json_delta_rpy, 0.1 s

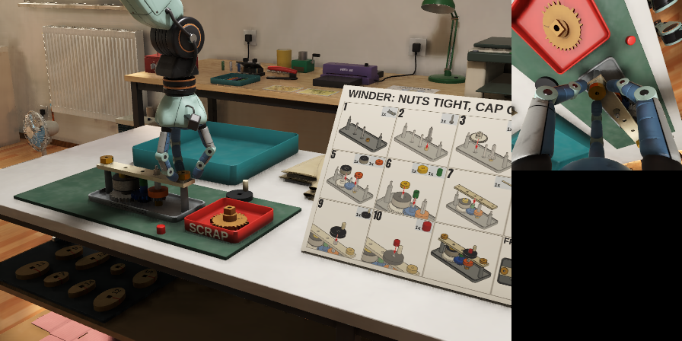R 489 -106 98, 0 1 -100, -42 91 1, 34, tips 0 -25 147, 22 13 146, -22 12 147. Base. Camera -369 -826 460, 80 52 -31, 54 -84 -1

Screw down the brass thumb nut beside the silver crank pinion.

{"arm": {"rotation": {"roll": 0.0, "pitch": 0.1, "yaw": 9.6}}}
